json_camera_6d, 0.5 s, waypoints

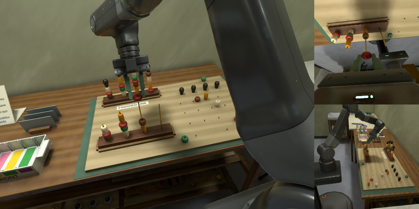R -67 -32 567, 17 98 14, 98 -18 9, 31. Base. Camera 533, -9 -78 -61
{"arm": {"position": [-0.067, -0.032, 0.567], "rotation": [-0.108, -0.124, 0.986, 0.980, -0.179, 0.085], "gripper": 0.031}, "base": [0.000, 0.000, 0.000]}

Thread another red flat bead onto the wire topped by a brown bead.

{"arm": {"position": [-0.064, -0.012, 0.574], "rotation": [-0.108, -0.123, 0.987, 0.980, -0.179, 0.085], "gripper": 0.028}, "base": [0.000, 0.000, 0.000]}
